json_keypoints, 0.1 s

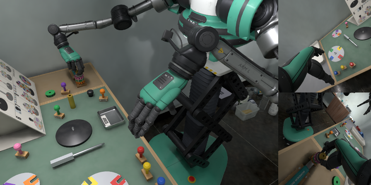R 513 -359 82, 1 1 -100, -36 93 1, 19, tips 14 29 124, 24 64 125, 6 61 125, -10 43 56, -22 42 51. L 448 288 268, 0 0 -100, -100 0 0, 96, tips 15 12 123, 21 -106 124, 4 -106 125, -12 -107 122, -28 -104 102. Base. Camera 648 613 640, -35 -71 -60, -89 46 -2
{"right": {"points": [511.2, -360.0, 201.8, 519.7, -376.5, 81.7, 505.6, -340.5, 82.0], "thumb": [14.2, 28.5, 124.1], "index": [23.6, 63.6, 125.2], "middle": [5.6, 60.7, 124.7], "ring": [-10.1, 43.3, 55.7], "little": [-22.0, 41.9, 51.0]}, "left": {"points": [448.3, 288.3, 388.3, 390.1, 288.2, 268.4, 506.1, 288.2, 268.2], "thumb": [15.1, 12.0, 123.1], "index": [21.1, -105.7, 124.2], "middle": [4.0, -106.2, 125.3], "ring": [-12.5, -106.9, 121.5], "little": [-28.1, -104.4, 102.2]}, "base": [0.0, 0.0, 0.000]}

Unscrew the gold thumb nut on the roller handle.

{"right": {"points": [510.1, -360.5, 202.6, 511.4, -379.7, 82.4, 511.4, -339.2, 82.8], "thumb": [14.4, 28.0, 124.0], "index": [23.7, 64.3, 125.2], "middle": [5.5, 61.3, 124.6], "ring": [-10.2, 43.6, 55.4], "little": [-21.6, 42.0, 51.2]}, "left": {"points": [447.8, 288.0, 388.4, 389.6, 288.0, 268.5, 505.6, 288.0, 268.4]}}
